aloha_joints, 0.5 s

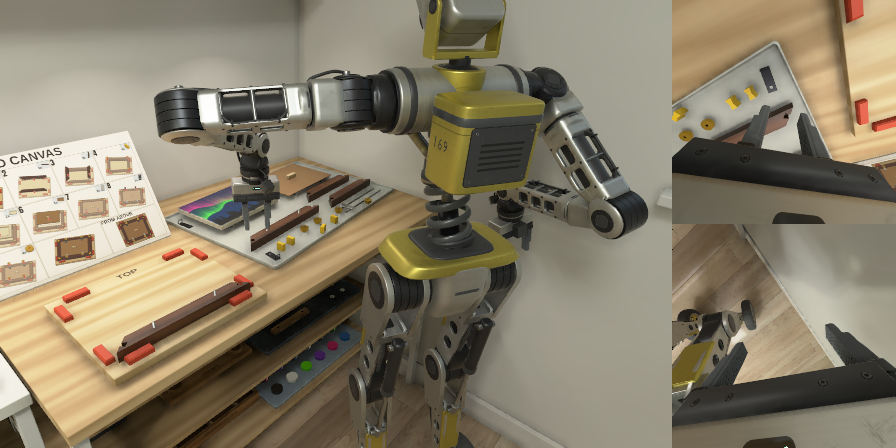R joints -52 12 5 135 0 -85 0, 112 -307 -15, -1 -20 -98, 11 -97 20, 110. L joints 68 88 -99 125 70 -66 37, 282 362 90, -1 0 -100, 8 100 0, 40. Torso joints 485. Base. Camera -756 550 637, 83 -32 -46, -34 -94 4
[1.189, 1.533, -1.732, 2.181, 1.229, -1.153, 0.640, 0.36, -0.909, 0.205, 0.091, 2.355, -0.002, -1.481, -0.003, 1.00, 0.485, 0.000, 0.000, 0.000]

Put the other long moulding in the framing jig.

[1.272, 1.146, -1.728, 1.955, 1.288, -1.228, 0.002, 0.36, -0.911, 0.204, 0.090, 2.357, -0.004, -1.480, -0.003, 1.00, 0.485, 0.000, 0.000, 0.000]
